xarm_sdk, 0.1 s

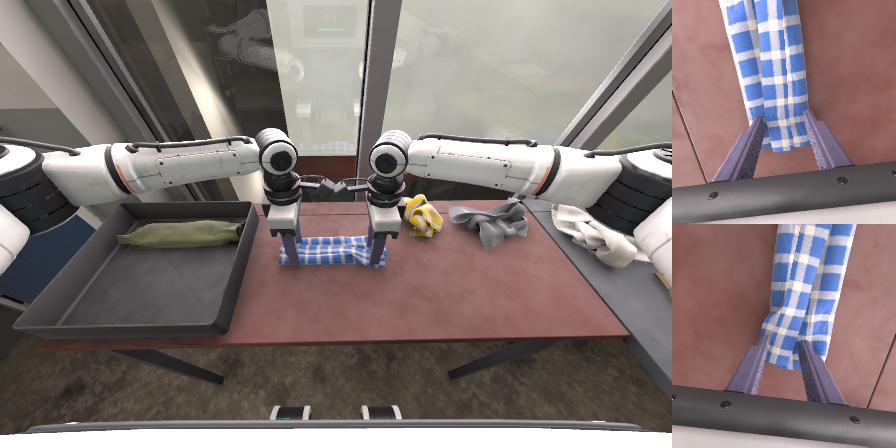R 463 -92 816, -6 0 -100, 100 2 -6, 42. L 469 100 817, -6 0 -100, -100 -2 6, 55. Base. Head 0 49. Camera 149 0 1276, 66 0 -75, 0 -100 0
right.set_servo_cartesian([462.6, -92.4, 816.3, -176.3, 0.0, 91.0])
right.set_gripper_position(279)
left.set_servo_cartesian([468.6, 99.5, 816.6, 176.3, 0.0, -89.1])
left.set_gripper_position(363)
base.move(0.0, 0.0, 0.0)
head.move(-0.1, 48.8)

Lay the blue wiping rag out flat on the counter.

right.set_servo_cartesian([461.6, -92.4, 815.4, -175.8, 0.0, 91.0])
right.set_gripper_position(286)
left.set_servo_cartesian([467.9, 99.5, 816.2, 176.2, 0.0, -89.1])
base.move(-21.1, 0.0, 0.0)
